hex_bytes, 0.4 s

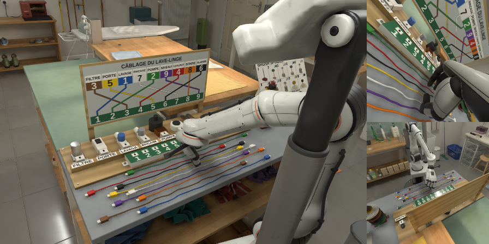R 80 690 876, 31 93 21, -37 -8 92, 12, tips 24 43 154, 25 90 157, 9 62 105, -14 57 94, -30 55 85. Base. Camera 727, 3 51 86, 100 -6 0

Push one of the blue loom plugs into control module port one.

39E8AB9BC7B77438FCE9A800800800800800800800800800800800800800800800800800800
